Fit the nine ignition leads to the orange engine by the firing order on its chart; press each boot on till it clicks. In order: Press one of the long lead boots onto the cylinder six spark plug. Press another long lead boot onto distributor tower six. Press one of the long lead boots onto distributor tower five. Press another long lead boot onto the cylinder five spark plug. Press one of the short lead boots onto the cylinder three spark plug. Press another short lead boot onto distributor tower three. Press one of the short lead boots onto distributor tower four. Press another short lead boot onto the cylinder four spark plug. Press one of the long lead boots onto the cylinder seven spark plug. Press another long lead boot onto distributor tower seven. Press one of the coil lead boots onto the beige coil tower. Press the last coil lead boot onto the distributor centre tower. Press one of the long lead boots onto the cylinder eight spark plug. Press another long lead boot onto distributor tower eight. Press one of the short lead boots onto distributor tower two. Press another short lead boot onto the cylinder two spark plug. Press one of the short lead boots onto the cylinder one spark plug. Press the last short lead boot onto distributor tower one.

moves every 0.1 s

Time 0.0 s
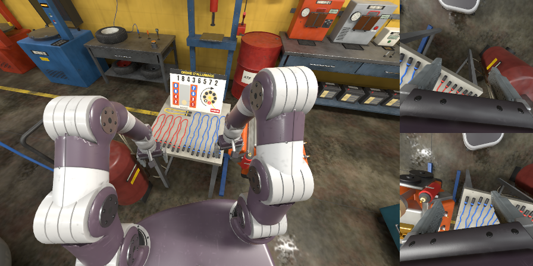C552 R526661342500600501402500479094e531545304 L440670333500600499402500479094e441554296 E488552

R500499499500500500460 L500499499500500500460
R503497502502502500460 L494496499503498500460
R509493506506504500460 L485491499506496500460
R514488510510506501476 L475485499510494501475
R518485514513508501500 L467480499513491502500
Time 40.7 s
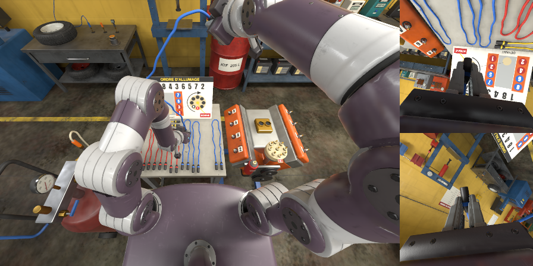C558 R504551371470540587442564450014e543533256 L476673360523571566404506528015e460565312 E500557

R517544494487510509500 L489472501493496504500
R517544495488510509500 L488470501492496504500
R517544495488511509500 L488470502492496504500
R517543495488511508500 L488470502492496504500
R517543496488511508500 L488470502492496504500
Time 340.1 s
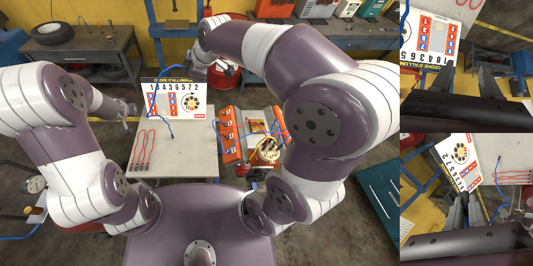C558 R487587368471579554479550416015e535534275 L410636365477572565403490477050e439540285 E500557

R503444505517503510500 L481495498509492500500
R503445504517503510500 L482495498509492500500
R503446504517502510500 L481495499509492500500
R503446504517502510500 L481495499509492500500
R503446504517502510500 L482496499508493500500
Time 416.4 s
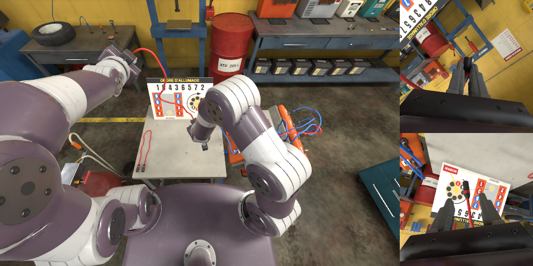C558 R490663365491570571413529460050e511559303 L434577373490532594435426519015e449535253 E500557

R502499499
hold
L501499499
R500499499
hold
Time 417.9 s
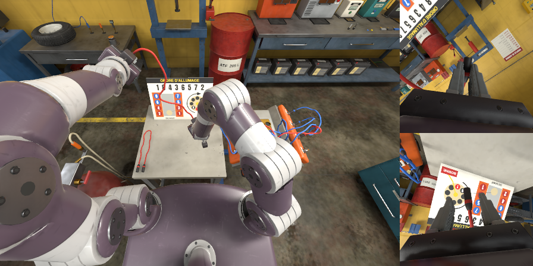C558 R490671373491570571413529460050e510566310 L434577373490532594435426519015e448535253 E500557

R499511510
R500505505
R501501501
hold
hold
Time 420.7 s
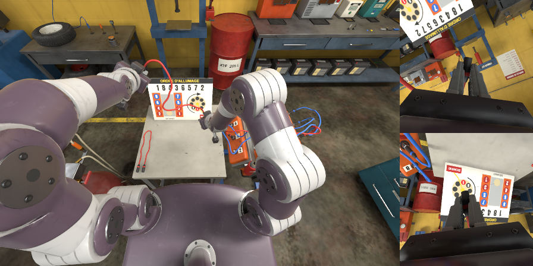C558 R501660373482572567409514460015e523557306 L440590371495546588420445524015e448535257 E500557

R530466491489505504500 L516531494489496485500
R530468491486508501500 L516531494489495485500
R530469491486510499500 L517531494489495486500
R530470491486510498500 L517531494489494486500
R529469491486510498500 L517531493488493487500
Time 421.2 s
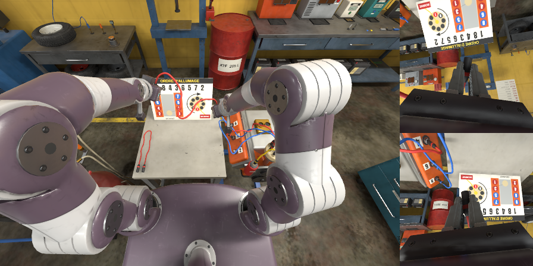C558 R516644368488585552404504471015e534544293 L448608369501564577406474523015e447535264 E500557

R529469491486510499500 L517531493488493488500
R528471491486510499500 L517532493488492489500
R525473491487510499500 L517530493488492489500
R520477493489508499500 L514525494490493491500
R515483495492506499500 L510518495493494494500
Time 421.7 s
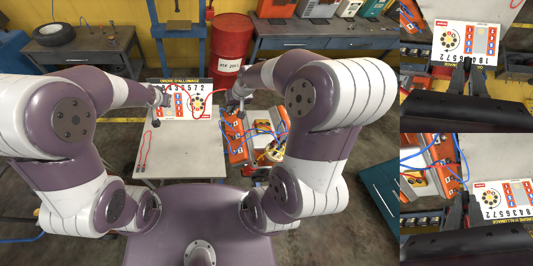C558 R530629363496595531401500488015e539539286 L456625365505579561401498511015e448536274 E500557

R507490496 L506509497496497497500
R502496498
hold
L500499498
R500499499500500501500
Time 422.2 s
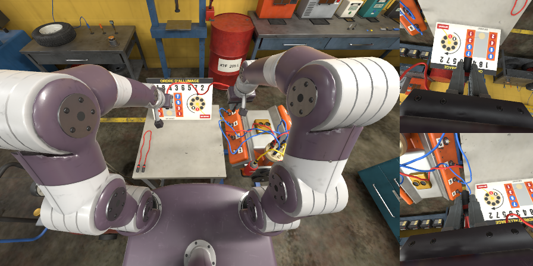C558 R532627363497596529400500490015e539538286 L457626365506580560400500509014e449536276 E500557

hold
hold
hold
hold
R499499498
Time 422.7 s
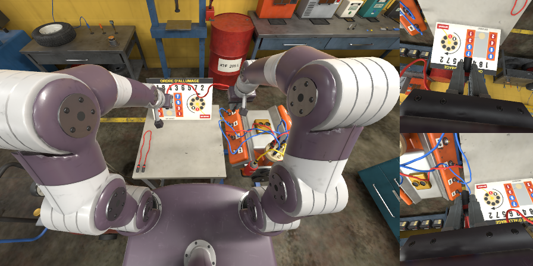C558 R532627363497596529400499490015e539538286 L457626365506580560400500509014e449536276 E500557

hold
hold
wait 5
B499498500
B496491500
B492480501
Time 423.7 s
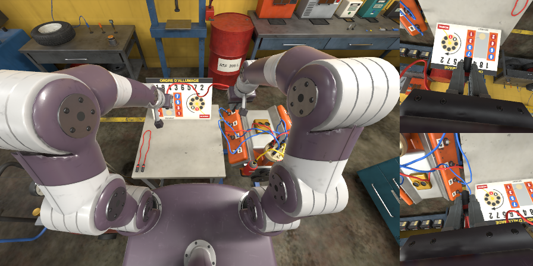C558 R532627363497596529400500490015e540538285 L458627365506580560400500509014e450536276 E500557

R504499497 B488469501
B484460501
B480452501
B477445502
B476441502
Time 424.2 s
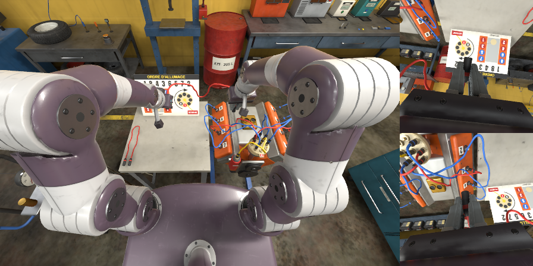C558 R532627363497596529400500490015e537538287 L458626365506580560400500510014e446536277 E500557

B475438502
B475437502
B475439502
B476442502
B478447502
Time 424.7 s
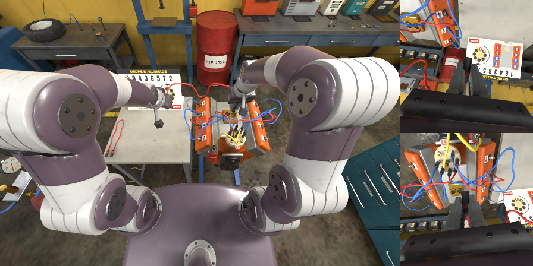C558 R531627363496596529400499490015e535538287 L457626365505580560400500509014e445536278 E500557

B481454502
B484462501
B488471501
B493482500
B497492500
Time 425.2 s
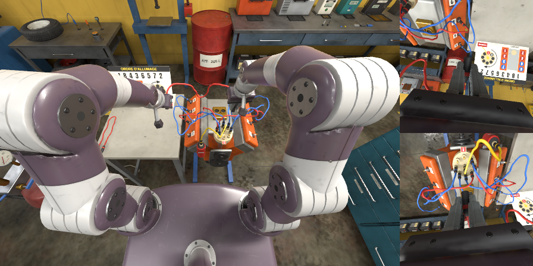C558 R531627363496595529400499490015e537538287 L457626365505580560400499509014e447536277 E500557

hold
hold
hold
hold
hold
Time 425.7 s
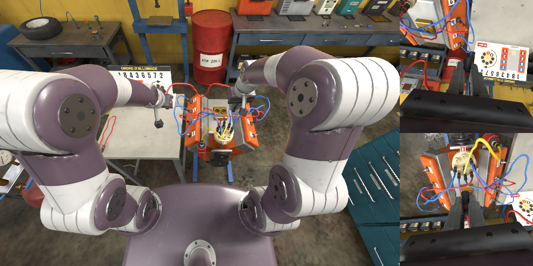C558 R532627363497596529400500490015e540538286 L458626365506580560400500509014e449536276 E500557

hold
hold
hold
hold
hold
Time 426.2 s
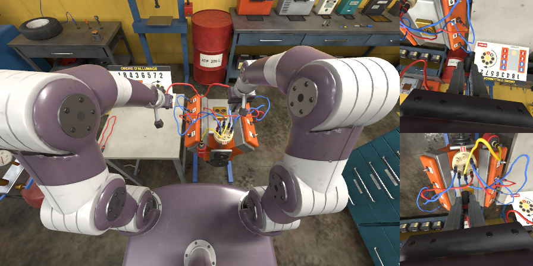C558 R532627363497596529400500490015e539538286 L457626365506580560400500509014e449536276 E500557

hold
hold
R489502501500495499500 L494501500501500501500
R475505503500489497500 L488504502501499502500
R464507506500485495500 L482507503501499503500
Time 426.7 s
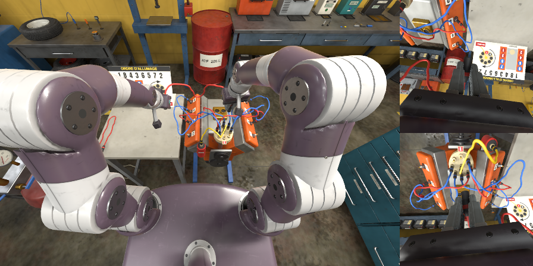C558 R525629364497596529402503480015e537539288 L454628366504580560400498509014e448537278 E500557

R458508508501483495500 L477508504501499504500
R454509508501482495500 L474509505502499504500
R453509507501481495500 L472510506502499505500
R452509507501481495500 L471511505502499505500
R452509508501481494500 L470510505502499505500e493504515
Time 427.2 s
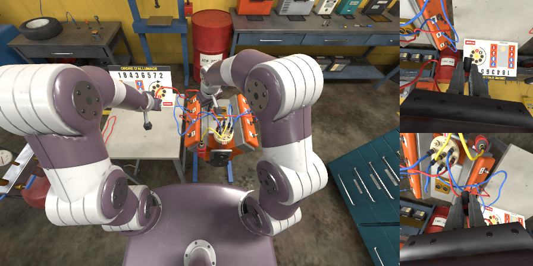C558 R500634369499596528415514449015e527544296 L441634369497578562401490507014e446539283 E500557

R450510509501481494500e485508511 L470510505502499506500e492503517
R449511510502481494500e471520516 L470510505501499506500
R448514510502481494500 L470511505501499506500
R450518509502482494500 L471511505501499506500
R458528508502483494500 L472510505501499506500
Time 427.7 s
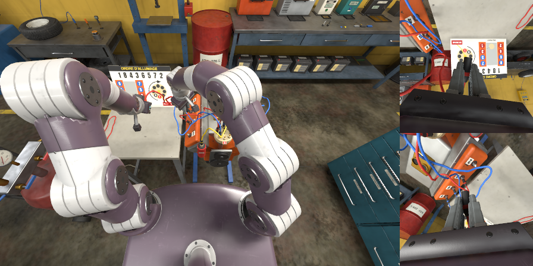C558 R474643374501595530439525425015e511556305 L426640372488577563402480506015e442542291 E500557

R468540506502485493500 L472510505501499506500
R480549504502487493500 L473510505501499506500
R489553502502489494500 L474510505501499505500
R495555500502490494500 L477509504500500505500
R496555500502491494500 L481507503500500505500
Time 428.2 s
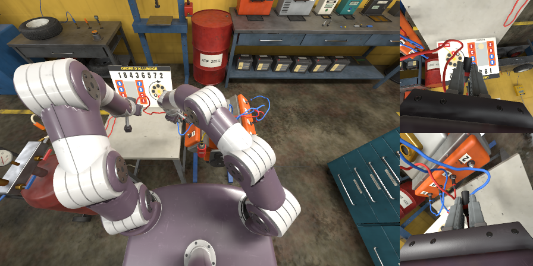C558 R465670376507594533460533415015e499574312 L412646375481575564404471506015e437547298 E500557

R497555501501493495500 L485504502501500504500
R498555502501495497500 L489503501
R502555505 L495501500500500501500
R505552509501500500500
R507543510501502501500
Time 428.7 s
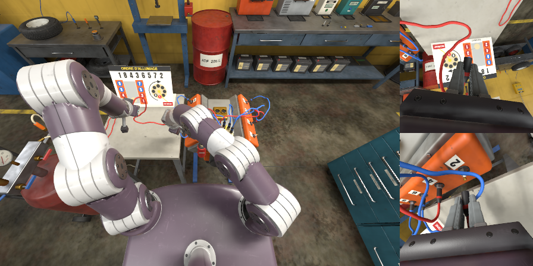C558 R465699379511594533466535413015e493597318 L408648376479574564405468506015e435549300 E500557

R507531508501502501500
R505516505
hold
hold
L501499499
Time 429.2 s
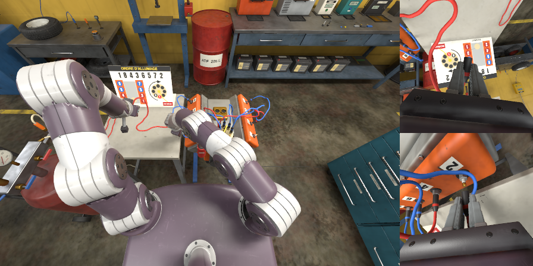C558 R466705381510593534465536413015e493605320 L408648376479574564405468506015e434549300 E500557

hold
hold
L502498500
L503498500
L503498499
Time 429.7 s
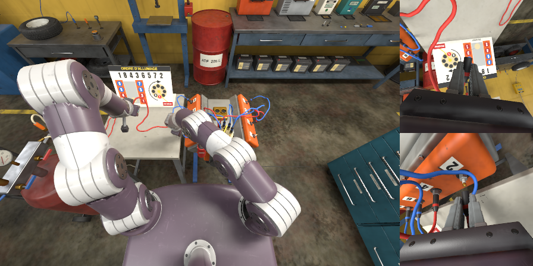C558 R466705381510593534465536414015e493605320 L409647377479574564405468506015e435549300 E500557

hold
hold
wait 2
R504502499 Le501504497
R507505499500501501500
R508506499
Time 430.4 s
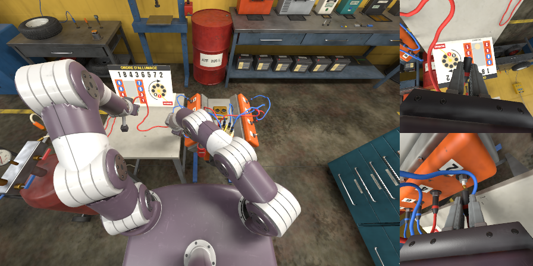C558 R468705381510593534464535414015e494604321 L409646376479574564405468506015e435548299 E500557

R506504500
R506505499
R505504499
R504502498
hold
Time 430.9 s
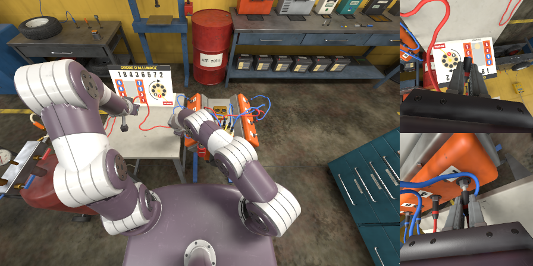C558 R470707381510594534463535414015e495606322 L409646377479574564405468506015e435548299 E500557

R502499499
hold
hold
R505502499
R508505499
R510508499
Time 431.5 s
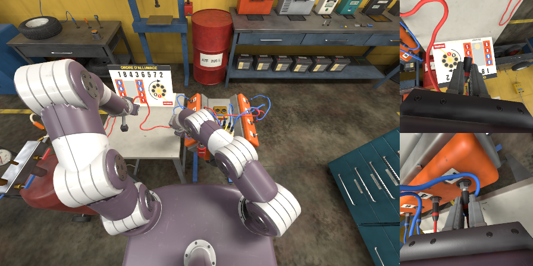C558 R471708381509594534463535414015e496606322 L409646377479574564405468506015e435548299 E500557

R512509499
R511509499
R509506499
R504501499
R500498499
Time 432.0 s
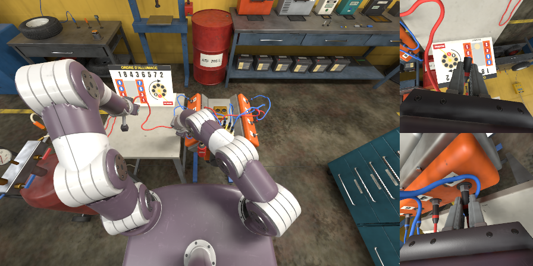C558 R472709382509593534464535414015e497606323 L409646377479574564405468506015e436548300 E500557

R499497499
hold
hold
hold
hold
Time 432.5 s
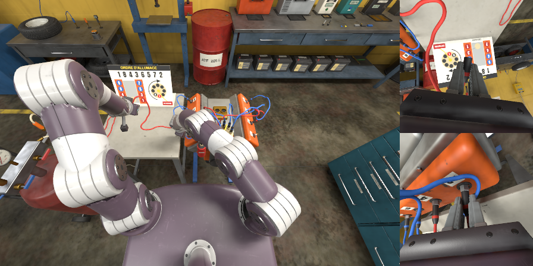C558 R471709381510594534463535414015e495606322 L409646376479574564405468506015e435548299 E500557

hold
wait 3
R500497499500500501517
hold
hold
hold
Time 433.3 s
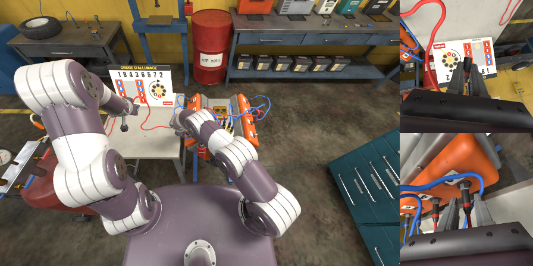C558 R471709381509594534463535414032e495606322 L409646376479574564405468506015e435548299 E500557

R502498498
R501491496
R499483493
R498476491
R496472490
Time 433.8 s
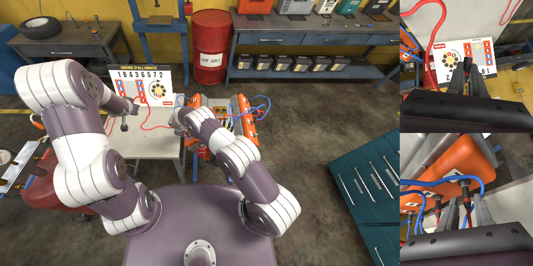C558 R470703379509594534463535414032e495600320 L409646376479574564405468506015e435548299 E500557

R495466490501500501500
R495461492501501502497
R496456495501502505500
R498452498501503507500
R499451499502503508500
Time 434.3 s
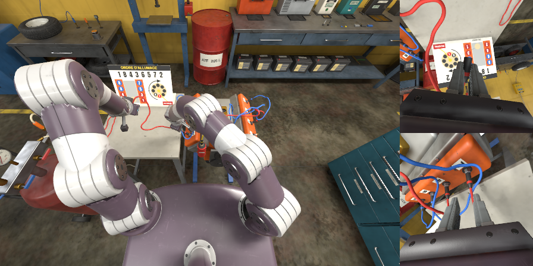C558 R468682376504593536459534415029e498581315 L409646377479574564405468506015e435548299 E500557

R499451500502503509500
R499450500502503509500
R500450500502503509500 L504498497501499500500
R501451500502503509500 L515497492502499499500
R503451499501503509500 L529496487503499497500
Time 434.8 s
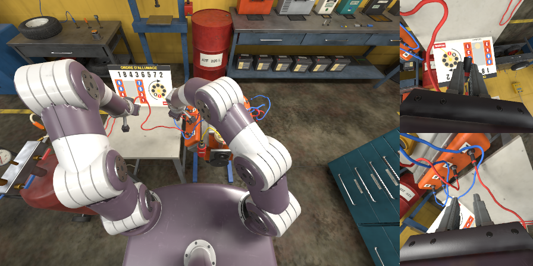C558 R467656376490591540449530419029e507563308 L411646375479573564405469504015e436547298 E500557

R509451498501503509500 L541495482504498496500
R515453497502505509500 L549494479504498495500
R524458496502506509500 L552494477504500495500
R532465496502508509500 L552494477504501496500
R539475495502509508500 L552494478505502497500
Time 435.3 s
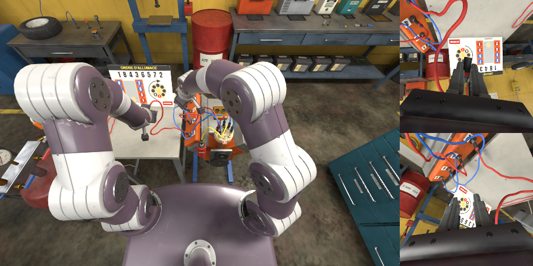C558 R476634375480587545438524426029e519549298 L435643365482570569403475500015e447543290 E500557

R543482494503511508500 L552494479505503498500
R547488494503512507500 L552494479505505499500
R549493493503513506500 L552494478504506499500
R549495493504514505500 L553494478505507500500
R549495494505514504500 L553494478505508500500
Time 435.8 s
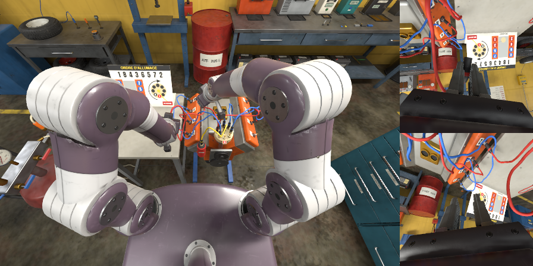C558 R500628373479581555420519443029e532541288 L461640354488563576403475505014e457541283 E500557

R550496494505515504500 L552494479505508500500
R551496494505516504500 L552495480505507500500e521504490
R551496494505516503500 L554497482506506500500e526507493
R551496494504516503500e508500489 L554499485506505501500e532510496
R550495495505516503500e506496494 L554503490506502500500e540515501
